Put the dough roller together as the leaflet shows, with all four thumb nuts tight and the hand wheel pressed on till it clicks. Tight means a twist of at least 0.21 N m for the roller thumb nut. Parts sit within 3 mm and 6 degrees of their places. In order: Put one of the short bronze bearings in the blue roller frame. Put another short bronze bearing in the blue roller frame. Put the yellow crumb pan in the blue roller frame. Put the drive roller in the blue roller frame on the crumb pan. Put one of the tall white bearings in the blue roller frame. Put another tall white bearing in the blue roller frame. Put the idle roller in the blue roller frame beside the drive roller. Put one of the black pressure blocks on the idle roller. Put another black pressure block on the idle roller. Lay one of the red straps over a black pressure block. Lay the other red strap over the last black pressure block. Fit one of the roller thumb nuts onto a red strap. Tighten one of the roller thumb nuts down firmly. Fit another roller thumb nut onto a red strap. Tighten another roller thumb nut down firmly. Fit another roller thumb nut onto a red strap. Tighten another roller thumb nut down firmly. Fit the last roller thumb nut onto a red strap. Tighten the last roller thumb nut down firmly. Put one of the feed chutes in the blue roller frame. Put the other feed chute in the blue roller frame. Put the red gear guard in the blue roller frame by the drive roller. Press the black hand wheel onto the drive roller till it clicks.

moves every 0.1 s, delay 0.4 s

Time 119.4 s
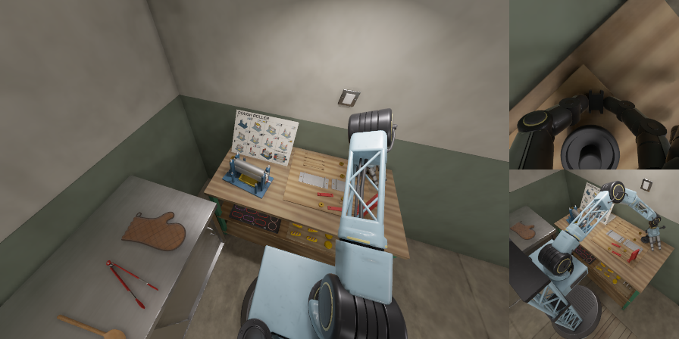C552 R684718427528595513543500410020t500480677i530625657m500523679r470624658e595586358 E517552

R501500499t500497499m500500499
Rm500498500
hold
Rm500499500
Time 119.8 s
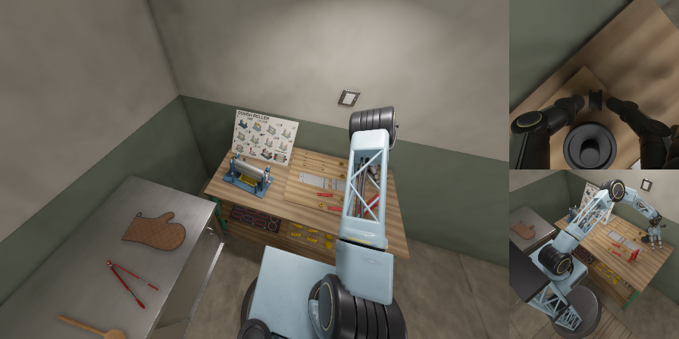C552 R685715427528595513543500410032t500473676i530625657m500528679r470623658e595583358 E517552

hold
R501501500t500491504m500509503
Rt500470507m500529506
Rt500450504m500546503
Rt500446497m500552497
Rt500463494m500536494
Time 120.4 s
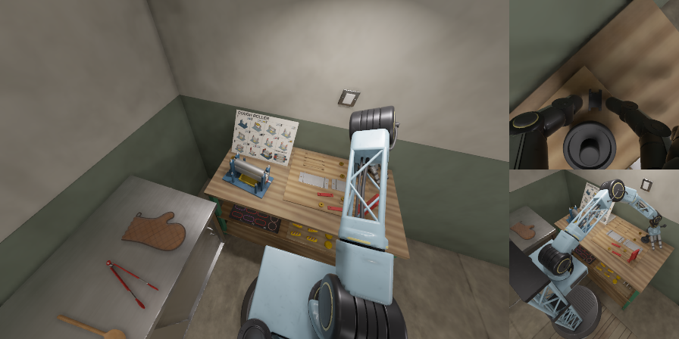C552 R684714427528595513543500410032t500471676i530625657m500527678r470624657e595583358 E517552

Rt500480494
Rt500491496
hold
R501501500t500499499m500499500
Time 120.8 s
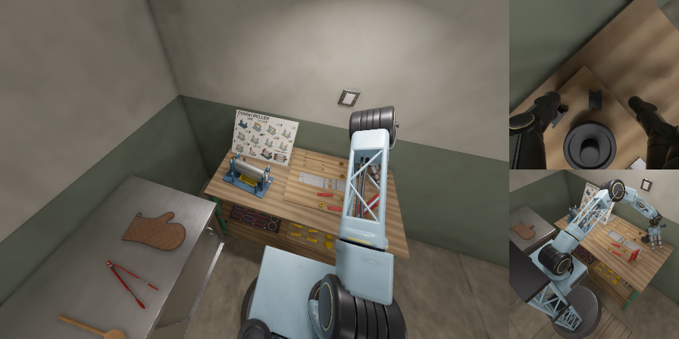C552 R684714427528595513543500410121t500428682i530625657m500572683r470624657e595583358 E517552

R501496499498500503500t500504500m500495500e489499503
R499490499496500507500t500507500m500492500
R495490498493500514500t500509499m500491499
R493495495491500520500t500510499m500491499
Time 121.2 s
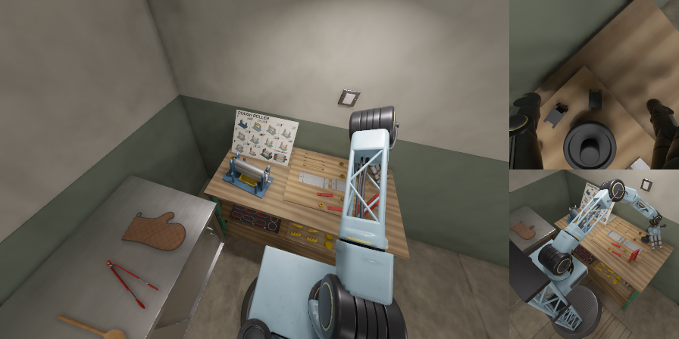C552 R684714427528595513543500410152t500409677i530625657m500590678r470624657e595583358 E517552

R497504497492500517500t500509499m500490499
R503512501495500510500t500508500m500490500
R503512502498500505500t500506500m500490500
R503507501t500506500m500489500
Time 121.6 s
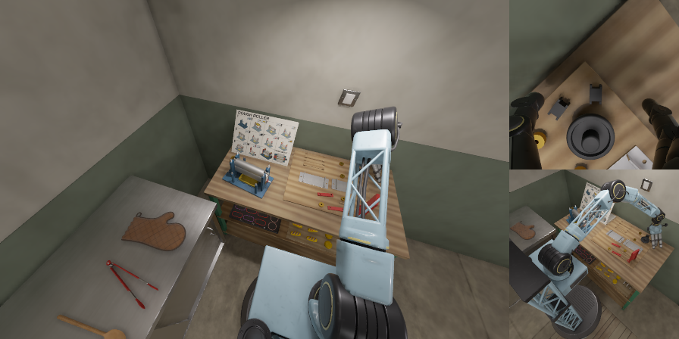C552 R683711427518598508543499410142t500416677i530625657m500581679r470624657e599584357 E517552

R502502500t500507500m500489500
R501502500t500508499m500489500
Rt500508499m500489500
Rt500508500m500489500
